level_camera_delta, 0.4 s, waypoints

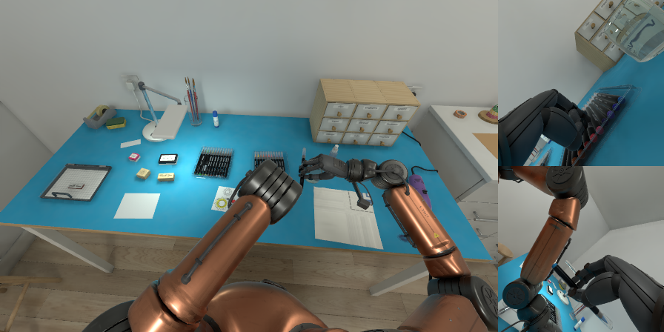R 159 487 385, -74 65 18, -64 -76 14, 6, tips 12 29 104, 20 47 105, 5 48 105, -8 37 47. L 91 690 561, 15 81 57, -20 59 -78, 0, tips 18 -37 67, 15 -40 104, 5 -36 62, -8 -34 55. Camera 1458, 0 76 65, 100 0 0

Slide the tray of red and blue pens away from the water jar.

R500500500500500500494t501510497i500496498m500496498r500500500 L484501549500500500500t501499501i500499500m500500500r500500500
